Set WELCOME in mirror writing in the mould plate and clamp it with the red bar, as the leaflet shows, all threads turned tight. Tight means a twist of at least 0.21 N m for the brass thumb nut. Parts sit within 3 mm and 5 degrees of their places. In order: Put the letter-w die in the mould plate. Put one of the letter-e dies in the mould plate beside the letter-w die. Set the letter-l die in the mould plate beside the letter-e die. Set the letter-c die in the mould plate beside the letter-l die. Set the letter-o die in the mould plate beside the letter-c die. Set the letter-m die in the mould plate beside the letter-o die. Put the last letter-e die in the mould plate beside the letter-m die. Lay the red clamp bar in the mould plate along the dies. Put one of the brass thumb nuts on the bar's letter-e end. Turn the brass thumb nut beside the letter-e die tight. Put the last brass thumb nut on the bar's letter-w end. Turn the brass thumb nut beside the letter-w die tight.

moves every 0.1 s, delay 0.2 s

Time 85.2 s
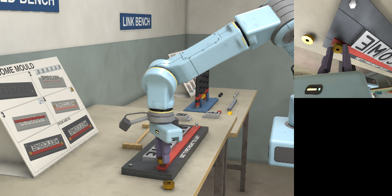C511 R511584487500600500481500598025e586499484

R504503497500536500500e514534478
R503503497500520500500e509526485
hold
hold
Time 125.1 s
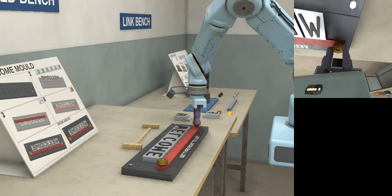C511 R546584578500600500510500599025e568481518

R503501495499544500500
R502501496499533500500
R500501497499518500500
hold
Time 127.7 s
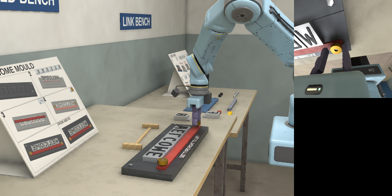C511 R547584579500600500527500596038e567484516

R492500497500444500500
R493499496500445500500
R493499494500444500500
R495500493500446500500
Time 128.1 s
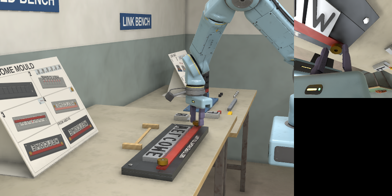C511 R543584578500600500437500577038e569473529

R497500492501446500500e505488517
R498500492501445500500e506488517
R500500492500444500500e506488520
R502500492500445500500e506488521
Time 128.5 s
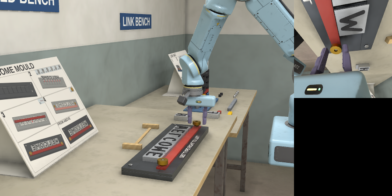C511 R542584576500600500401500516038e571468535

R504500492501445500500
R506500493501445500500
R507500495500446499500
R507500496500445499500
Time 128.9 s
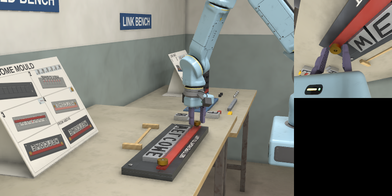C511 R542584572499600500422500437038e574463544

R508500497500446500500
R509500499500446500500
R509500502500445500500
R508500503500445500500
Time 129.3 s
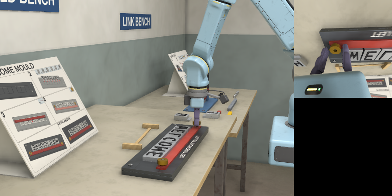C511 R546584570500600500505500400038e577459556

R507500504500445500500
R506500506500446500500
R505500507500445500500
R504500508500445500500
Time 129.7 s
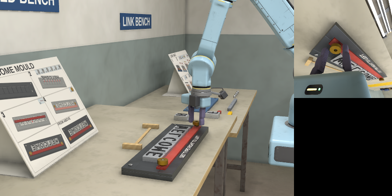C511 R549584572500600500571500429038e578457564

R502500509500446500500
R500500509500446500500e503501518
R498500507500452500500
R495500503500463500500
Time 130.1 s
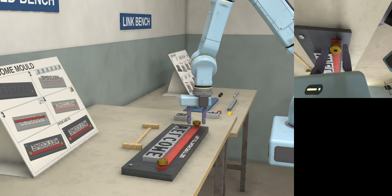C511 R550584575500600500600500505038e580457573

R495500502500478500500
R498500501500491500500
hold
R500500500
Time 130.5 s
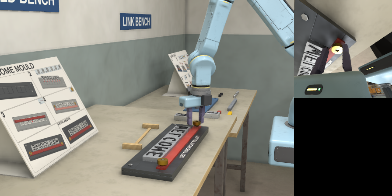C511 R549584577500600500586500550038e580458578

R500500500500501500478
R500500499500508500500
R500500498500519500500
R501500496500533500500
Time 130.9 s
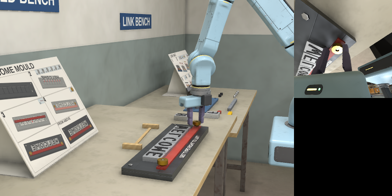C511 R549584577500600500587500549032e580458579

R501501494500546501500
R500501493500554501500
R499501493499556500500
R497500494499555500500
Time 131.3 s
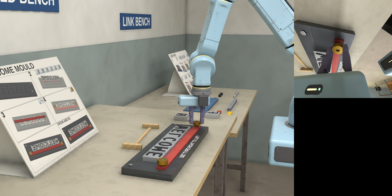C511 R549584575500600501599500485025e579457572

R496501494500556500500
R495501495500556500500e496502477
R494501496499555501500e496503477
R493501497500556501500e495504478
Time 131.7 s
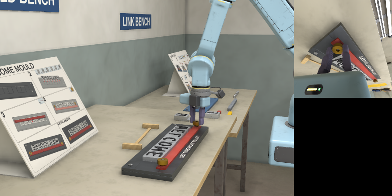C511 R548584572500600500555500417025e578458563

R493501499500555500500e495505480
R493501500499555500500e495506479
R493501501499555500500e494507478
R493501503500557500500
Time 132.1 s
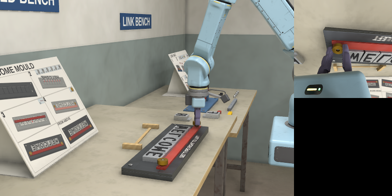C511 R545584572500600500476500403025e576460553

R494501504500555500500
R496501505499554501500
R497501506500555501500
R498501506500556500500
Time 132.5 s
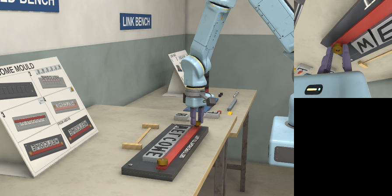C511 R544584573500600500417500445025e574462546

R499501506499556500500
R501501506499555500500e493515476
R502501506500555500500
R504501505500555500500
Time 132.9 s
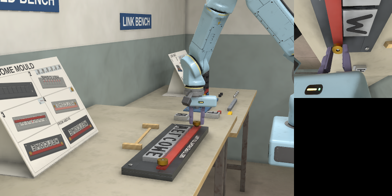C511 R543584576500600500403500526025e572467537

R505501504500556500500
R506501503500555500500
R506501502499556500500
R507501500499555500500
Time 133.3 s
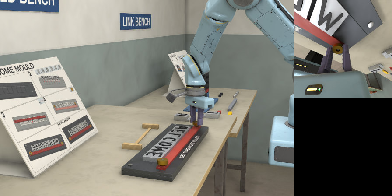C511 R544584578500600500454499589025e569474526

R507501499500555500500e497522475
R506501497499555500500e497525475
R506501496499556500500
R505501495499548500500
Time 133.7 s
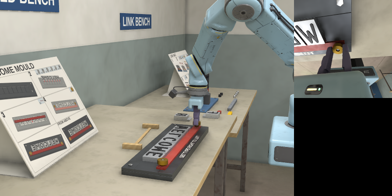C511 R547584578500600500545500589025e567485514

R503501495499537500500
R502501496500522500500
R501501497500509500500
R500501498
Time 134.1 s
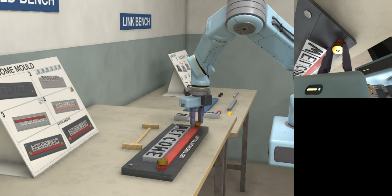C511 R549584577500600501586500552025e566492508

hold
R500500500500500500500
hold
hold
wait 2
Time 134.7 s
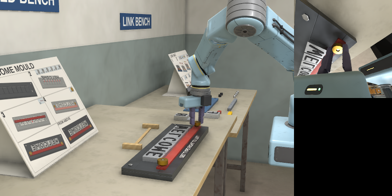C511 R549584577500600501587500549025e566493507

R500500500500500500513
hold
hold
hold
R500500500500494500500
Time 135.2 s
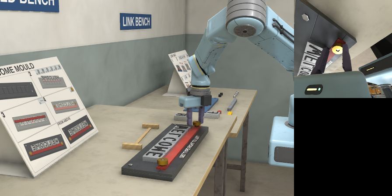C511 R549584577500600501587500549038e566493507

R501500503499482500500
R501500505499469500500
R498500506500456500500
R494500504501448500500
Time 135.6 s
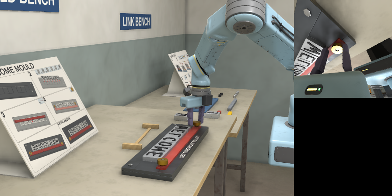C511 R549584578500600500577500564038e566491509

R491500503501445500500
R491499501500444500500
R492499500500445500500
R492500498500443500500
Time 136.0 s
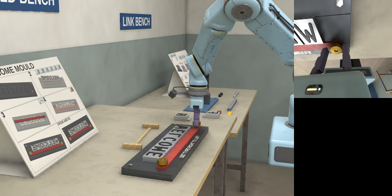C511 R546585579500600501511499599038e567482518

R492500496500445500500
R493499495500446500500
R495499493501444500500
R497500492501444500500
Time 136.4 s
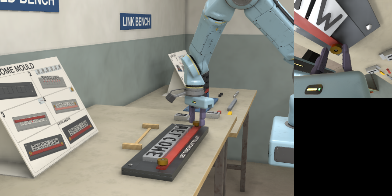C511 R543585578500600500433500574038e569474528

R498500492500445500500
R499500492500445499500e505489518
R501500491501445500500e506490517
R504500491500445500500e506489519
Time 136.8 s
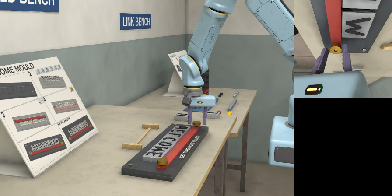C511 R541584575500600500400500499038e571467538

R506500494500444500500
R506500495500444500500
R507500495501446500500
R508500497501444500500
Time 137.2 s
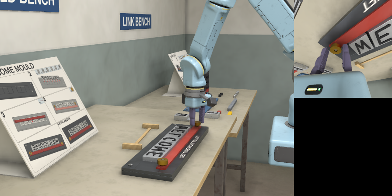C511 R543585572500600500434500425038e574462546

R509500499500446500500
R508499501500445500500
R509500502500445500500
R508500504500446500500
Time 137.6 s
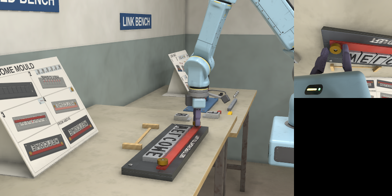C511 R547584571500600500523500403038e577458559

R506500506501446500500
R506500507501445500500
R504500508500446500500
R502499509500445499500
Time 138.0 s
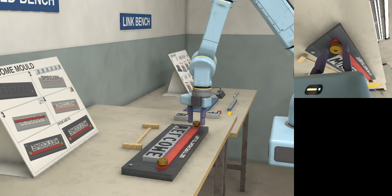C511 R550584572500600501582501442038e579457566

R500500509500444499500e503501519
R498500507500451500500e502502516
R496500505500462500500
R495500502500476500500
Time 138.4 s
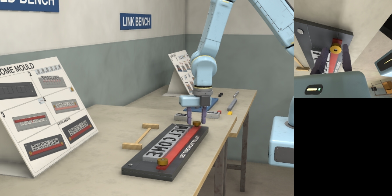C511 R550584576500600500598500522038e580457574

R497500501500489500500
R499500500500497500500
R500500500
hold
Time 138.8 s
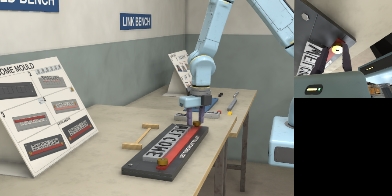C511 R549584577500600500586500550038e580458579

R501500499500506500478
R501500498500517500500
R500500497500530500500
R500500495500544500500
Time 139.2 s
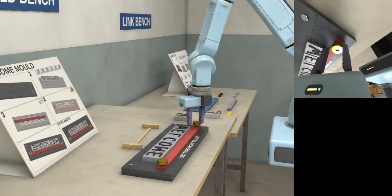C511 R549584576500600500591500540031e580458577

R500500494500552501500
R498500494500555501500
R497500494499556500500
R496500494499557500500
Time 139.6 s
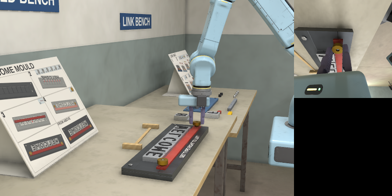C511 R549584574500600500595500470026e579457570

R495500495500557500500e496502476
R494500496500556500500e495503475
R494500498500555500500
R494500499500556500500
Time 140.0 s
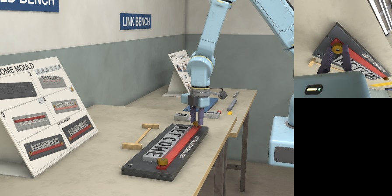C511 R547584572500600500541500409025e577458561

R494500500500556500500
R494500501500556500500
R494500502500555500500
R495500503500556500500
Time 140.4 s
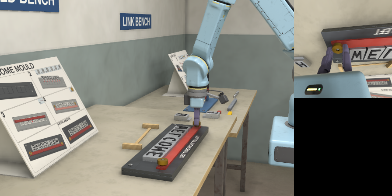C511 R545584572500600500469500405025e576459554

R496500504500555500500e495510476
R497500505500556500500e494511475
R498500505500555500500e494512476
R499500505500554500500e494513477
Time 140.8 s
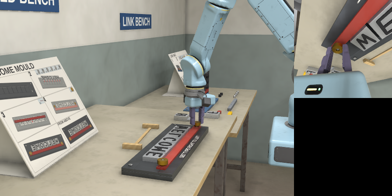C511 R543584574500600500405500470025e573464542

R501500505500555500500e494514477
R502500505500555500500e494515477
R503500504500556500500e495516476
R504500504500555500500e495517477
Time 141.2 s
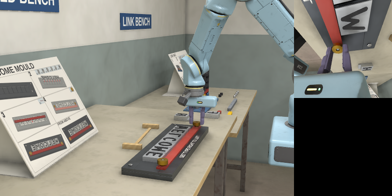C511 R543585577500600500414500551025e570470532

R505500503500556501500e495518477
R505501501500554501500e495519477
R506501500500555500500e496520477
R506501499499556500500e497521478
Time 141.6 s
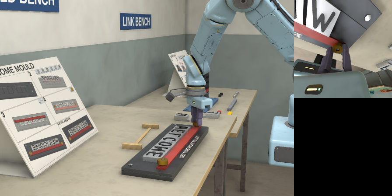C511 R545584578500600500469500595025e568476525

R505501498499555500500
R505501496500554500500
R504501496500550500500
R503501496500540500500
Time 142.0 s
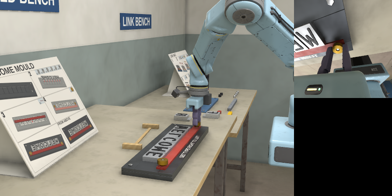C511 R548585578500600500550500587025e567485515

R501501497500526500500
R500501498500512500500
hold
hold
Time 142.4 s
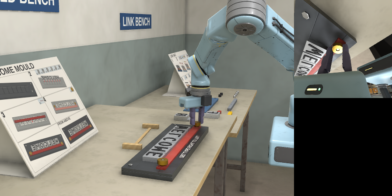C511 R549585577500600501586500550025e566492508

R500500500500500500500
hold
hold
hold
R500500500500500500500
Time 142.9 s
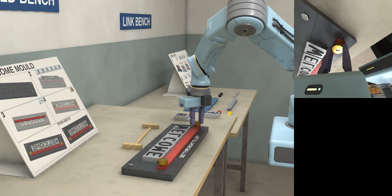C511 R549585577500600501587500549025e567492508

hold
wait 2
R500500500500499500513
hold
hold
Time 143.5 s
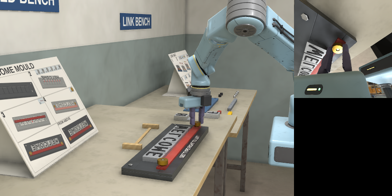C511 R549585577500600501588500548025e567493507

hold
R500500500500497500500
R501500503499486500500
R501500505499474500500
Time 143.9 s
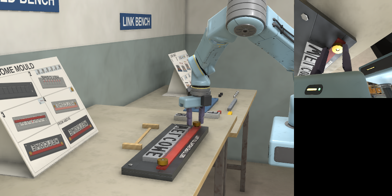C511 R549584577500600501587500549038e567492507

R499500506500460500500
R496500505501450500500
R493500504501445500500
R492500502500445500500
